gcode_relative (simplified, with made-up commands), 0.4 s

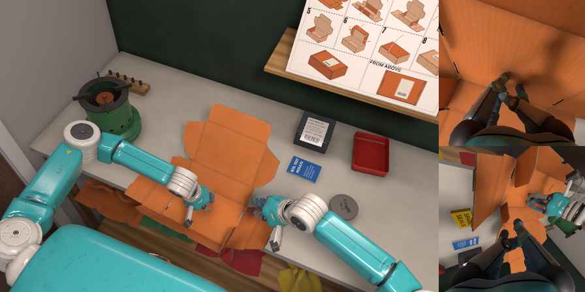R 413 -157 1020, 26 52 -81, 43 69 58, 0, tips 0 21 111, 13 0 130, 0 24 130, -18 0 131. L 434 27 882, 28 -17 -94, -78 53 -33, 0, tips 0 -21 113, 13 0 130, 0 -24 129, -19 0 131. Base. Camera -75 -228 1945, 56 23 -80, 39 -92 1

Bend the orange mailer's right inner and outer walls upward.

T1 G91 G1 X7.2 Y66.9 Z-26.9 A-11.3 B4.7 C-16.7 S0.0
T2 G91 G1 X-0.5 Y-13.5 Z-0.5 A-0.3 B0.2 C0.7 S0.0
T2 M100 (thumb) 0.0 1.1 0.4
T2 M100 (index) 2.3 0.0 0.4
T2 M100 (ring) 3.2 0.0 -0.9
